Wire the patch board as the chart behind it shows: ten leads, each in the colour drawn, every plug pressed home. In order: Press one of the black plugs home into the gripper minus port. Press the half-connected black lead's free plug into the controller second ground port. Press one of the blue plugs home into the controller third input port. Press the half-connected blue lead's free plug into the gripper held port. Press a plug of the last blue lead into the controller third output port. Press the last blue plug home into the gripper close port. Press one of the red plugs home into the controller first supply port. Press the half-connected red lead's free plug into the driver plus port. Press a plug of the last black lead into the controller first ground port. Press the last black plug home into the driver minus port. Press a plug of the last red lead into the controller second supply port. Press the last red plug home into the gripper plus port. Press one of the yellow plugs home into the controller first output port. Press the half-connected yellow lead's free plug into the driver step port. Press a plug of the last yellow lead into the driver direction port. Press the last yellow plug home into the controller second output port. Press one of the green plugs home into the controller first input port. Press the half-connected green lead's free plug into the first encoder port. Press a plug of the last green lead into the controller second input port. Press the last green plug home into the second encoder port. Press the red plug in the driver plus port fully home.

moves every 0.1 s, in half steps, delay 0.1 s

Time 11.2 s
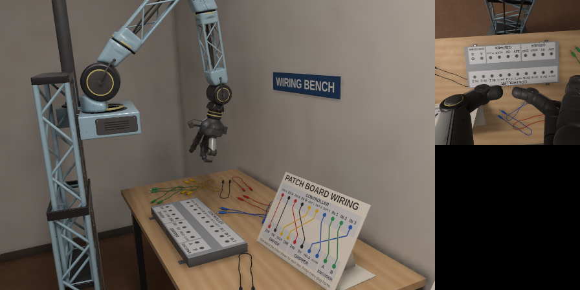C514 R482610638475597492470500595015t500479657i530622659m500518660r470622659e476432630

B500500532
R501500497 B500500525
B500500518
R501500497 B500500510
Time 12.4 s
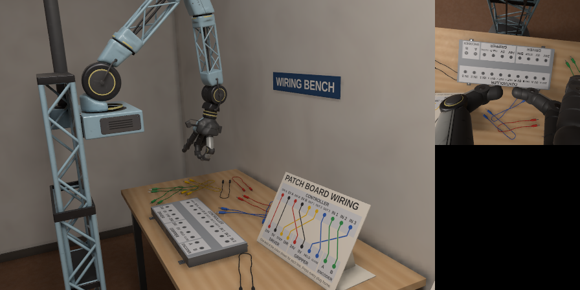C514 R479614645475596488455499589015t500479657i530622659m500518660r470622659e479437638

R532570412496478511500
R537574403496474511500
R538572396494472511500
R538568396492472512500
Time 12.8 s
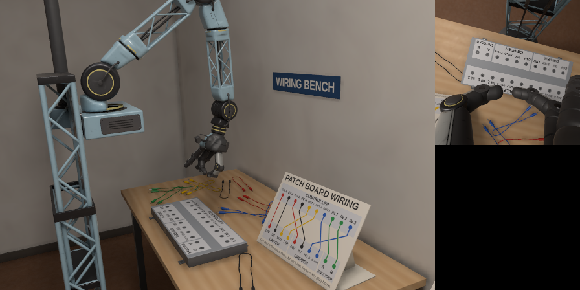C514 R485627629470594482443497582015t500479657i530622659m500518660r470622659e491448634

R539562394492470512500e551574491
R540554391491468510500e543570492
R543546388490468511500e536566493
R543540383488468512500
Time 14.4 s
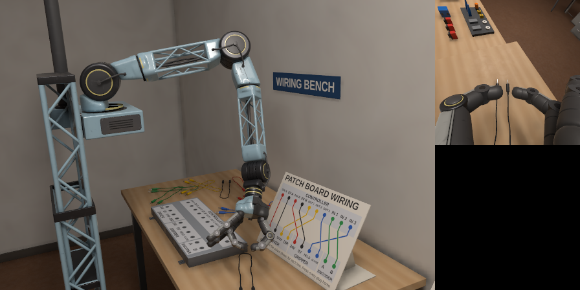C514 R518661532484569429401485508015t500479658i530622659m500518660r470622659e517513628

R505588491
R504570498499496498500
R503546501
R501530502
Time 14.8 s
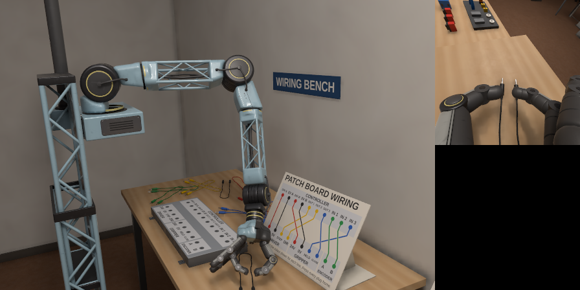C514 R519677529486568428401485506015t500479658i530622659m500518660r470622659e518527628

R501514502
hold
hold
hold
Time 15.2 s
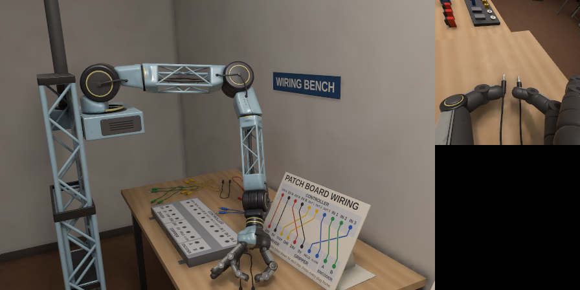C514 R520681529487568428401486505015t500479658i530622659m500518660r470622659e518531629

R500500500
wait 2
R501500497
R502502495499498498500
R502502490
R502504490500498500500
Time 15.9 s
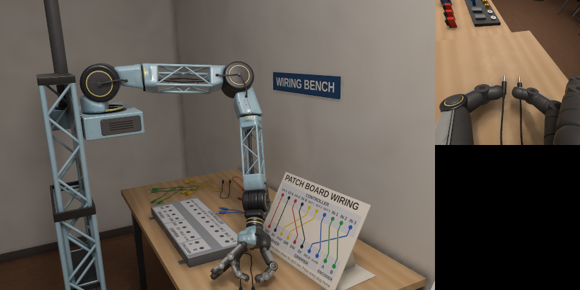C514 R520681529487568427401486505015t500479658i530622659m500518660r470622659e518532629

R503506492
R500512496
R500512500
R498512501
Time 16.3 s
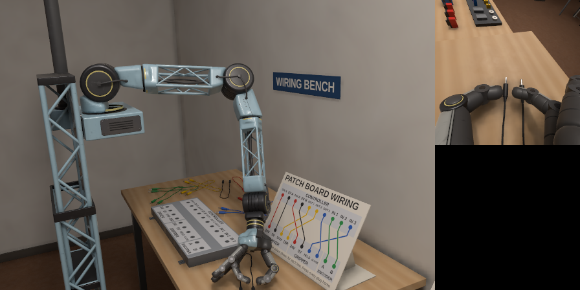C514 R520683527488568427401486504015t500479658i530622659m500518660r470622659e518533628

R500512500
R500512500500498500500
R501510502
R498512501
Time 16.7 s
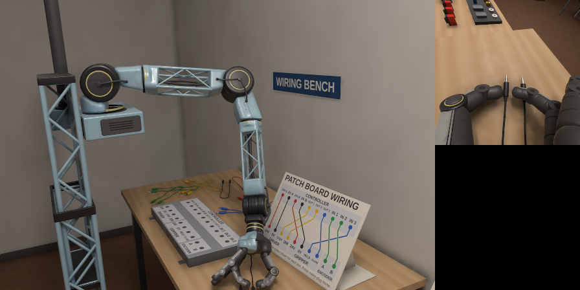C514 R520686527488568427401486503015t500479658i530622659m500518660r470622659e517537629

R500512500
R499512498
R500512500
R498498501
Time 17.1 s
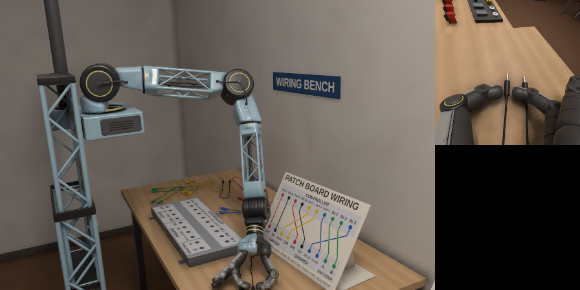C514 R520688527488567427401486503015t500480657i530622659m500518660r470622659e517538628

R498498501t500499502r500503498
Rr500504496
Rr500502498
hold
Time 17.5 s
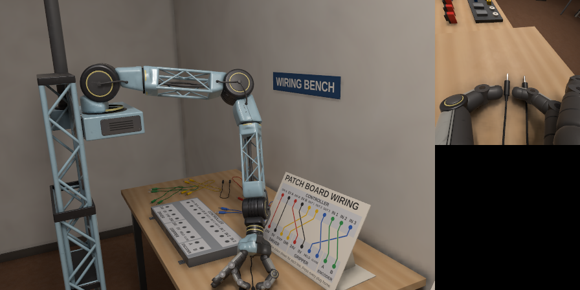C514 R520687527489568427401486503015t500479658i530622659m500518660r470624658e517538628

hold
R500502500t500502500i500503498m500498500
R500504500t500502499i500502498m500498499r500499501
R500506500t500505497i500499501m500492496r500494505
Rt500509496i500493506m500486493r500493506
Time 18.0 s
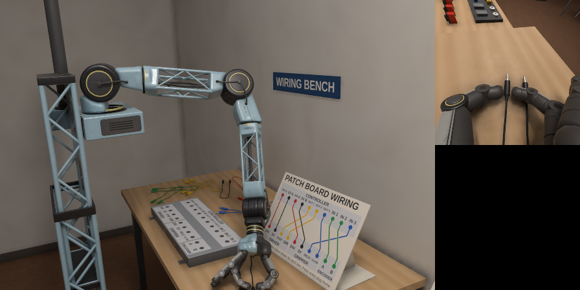C514 R521688527489568427401486503012t500481657i530624658m500517659r470624657e517538628

Rt500511495m500484492r500493506
R498502501i500492506r500492506
Rt500511495i500492506m500486493r500492506
Ri500492506m500485492r500492506
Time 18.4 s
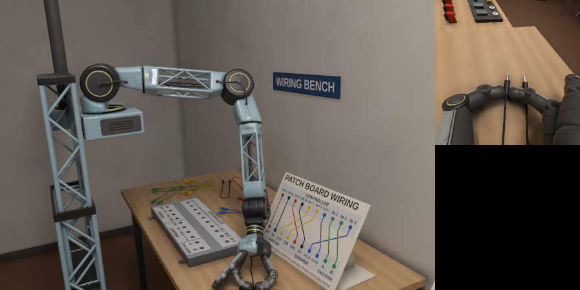C514 R520688527488568427401486503005t500483657i530615665m500512657r470619662e517538628

R500496500t500512494i500492505r500492506
R500488500i500494504m500484492
R502472499m500483491r500492505
R500460500i500495503r500492505
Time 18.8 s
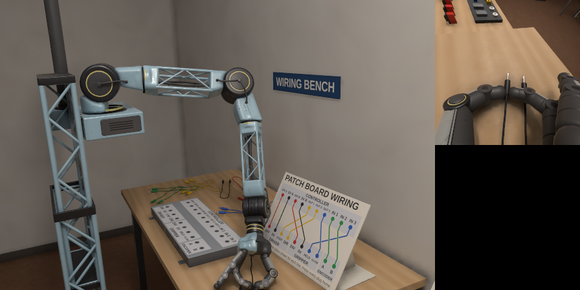C514 R520686527488568427401486503005t500484658i530607671m500512659r470612667e517537628

R500454500t500509495i500496502m500488493r500492505
R502460499t500505497m500493496r500492505
R502476499i500497501r500492505
Ri500497502r500494503
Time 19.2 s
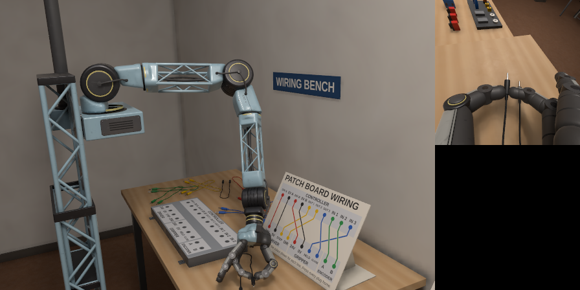C514 R521677527489568427401486503005t500484658i530602673m500512659r470603673e517530630

Ri500496502
hold
R500498500t500506496i500499500m500491495r500498501
R498482501t500508496i500499500m500489494r500498501
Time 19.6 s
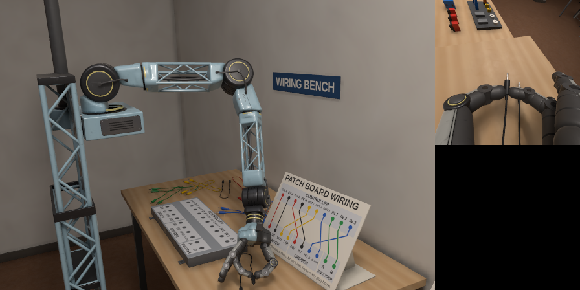C514 R520677527489568427401486503005t500484658i530598675m500512659r470598675e517528630

R498458501i500498500m500489493
R496426506504500498500t500509495i500497501m500488493r500498500
R491404515506502499500
R482404529515502500500m500486492e487386510
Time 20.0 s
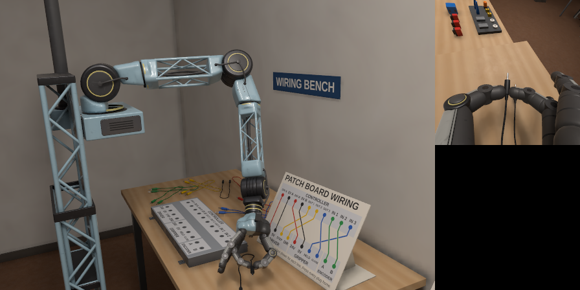C514 R520666528489569428401487502004t500484658i530596676m500512659r470595676e517521632

R473418542522502499500t500511493m500484490e482388508
R460436559530502498500t500514492m500480488e478380490
R447454578539504499500t500515490m500478485
R436470593545504498500t500517489m500475483
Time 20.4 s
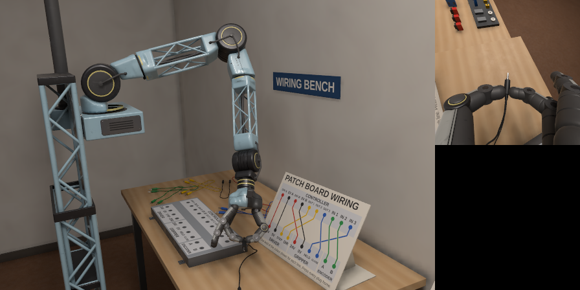C514 R513650539490580441401488501004t500485658i530595676m500512659r470594676e513497635

R431480602551504497500m500474482
R427488608554502498500t500518489
R430490605554502498500t500518488
R432494604552502499500e469432354
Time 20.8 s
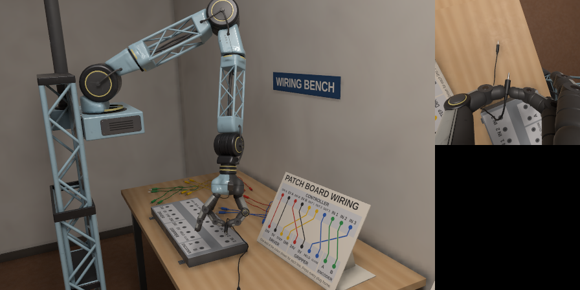C514 R499647562492596472400491499004t500484659i530595676m500512659r470594676e508474621

R431496606555502500500e473454361
R428502610557500501500e479478361
R425504609559500501500e484502363
R424508607559500501500e493528374
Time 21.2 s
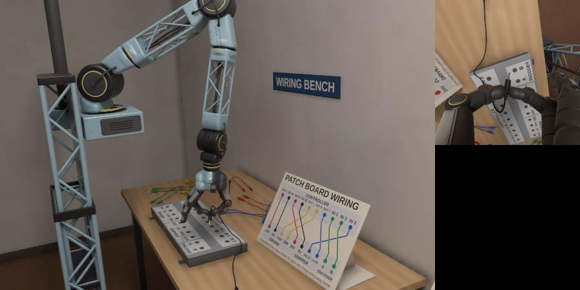C514 R483646588493599513400493495004t500484659i530595676m500512659r470594676e502464593

R424510607559500501500e503552385
R425514609558500499500e510576393
R427518608556500499500
R429524603555498500500
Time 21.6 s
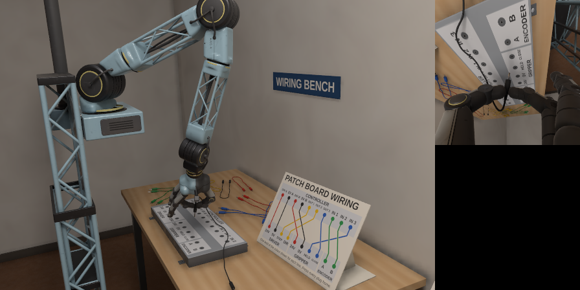C514 R470648608493589546400496493004t500484659i530595676m500512659r470594676e503473578

R439536590548498499500
R449550574537500499500
R465560550523500499500
R479562527513500499500
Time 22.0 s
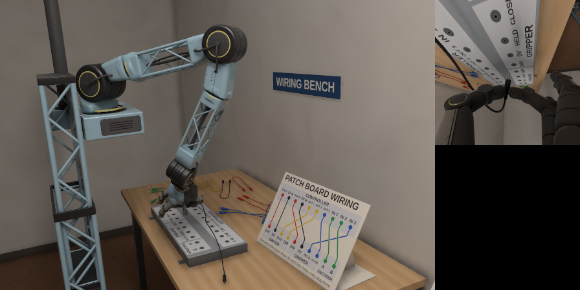C514 R459656626493572569400499491004t500484659i530595676m500512659r470594676e507498564

R490550513
R497532503
R500516500i500499500m500476484r500499501
R500504500500500500500t500514490i500497501m500481488r500497502
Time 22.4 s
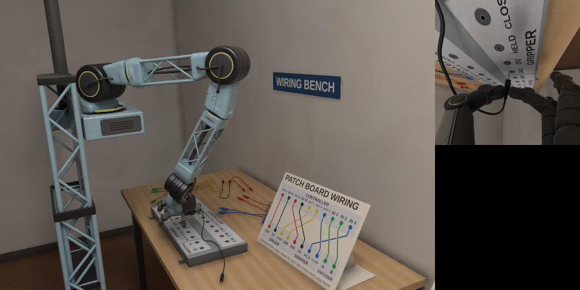C514 R457665629493569572400500491004t500484659i530595676m500512659r470594676e508513561

Rt500511492i500495502m500486492r500495502
R500500500t500510493i500498501m500488494r500497501
Rr500501500
Ri500502499r500503499
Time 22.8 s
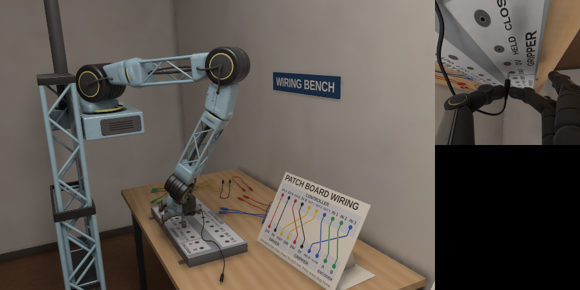C514 R457665629493569572400500491004t500485659i530591677m500512660r470591678e508514561

hold
hold
hold
hold
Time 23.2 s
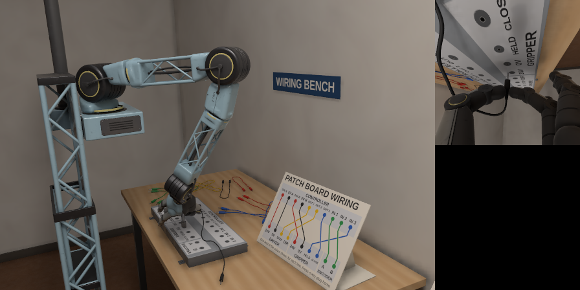C514 R457665629493569572400500491004t500485659i530593677m500512660r470593677e508514561

hold
hold
R499504498500500496500e497504488
R501508497499500494500e494512485
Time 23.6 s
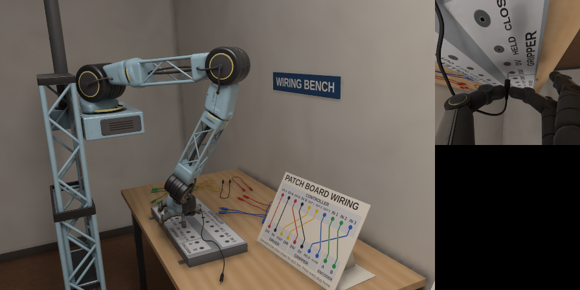C514 R457665629494569572400500491004t500485659i530593677m500512660r470593677e508514561

R500510496500500496500
R501510497500500496500
R502510499
R502510499499500498500
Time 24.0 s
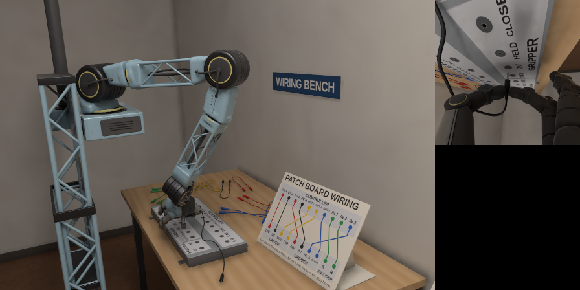C514 R457668628496570572400504491004t500485659i530593677m500512660r470593677e507517558

R500510500
R500510500
R500510500
R499510498
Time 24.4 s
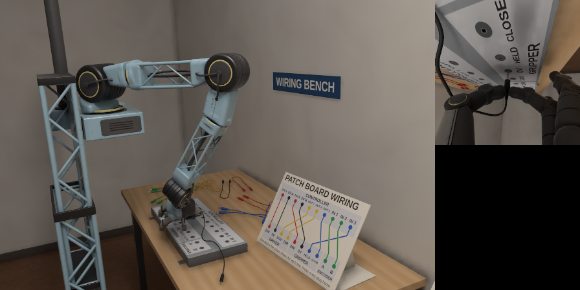C514 R457670628496570572401504491004t500485659i530593677m500512660r470593677e507519558

R500510500
R500508500
hold
R500502500
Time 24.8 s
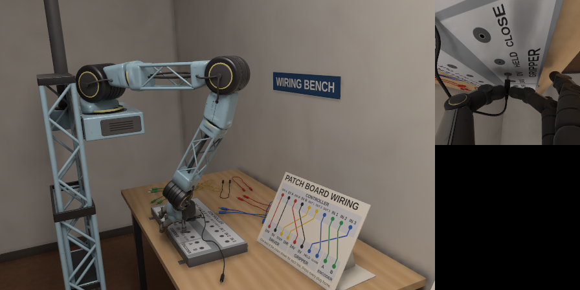C514 R457671628496570572401504491004t500485658i530593677m500512660r470593677e508521558

hold
Ri500501500m500486492r500501499
R500502500t500513493i500502500m500482489
R500504500t500515491m500478486
R500508500t500517490m500476484r500501500
